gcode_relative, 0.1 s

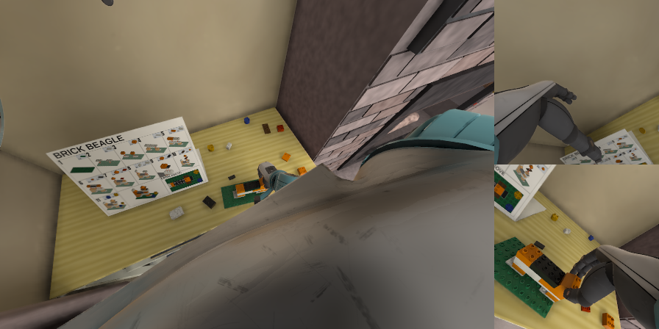R 273 -221 813, 1 0 -100, 96 -29 1, 25, tips 15 25 124, 23 66 125, 7 66 125. L 541 -31 1323, 0 0 -100, -100 0 0, 96, tips 15 12 123, 21 -106 124, 4 -106 125. Base. Camera 98 -33 1417, 40 -25 -88, -53 -85 0

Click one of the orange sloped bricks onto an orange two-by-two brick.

T1 G91 G1 X0.0 Y0.0 Z3.5 A0.0 B0.0 C0.0 S10.4
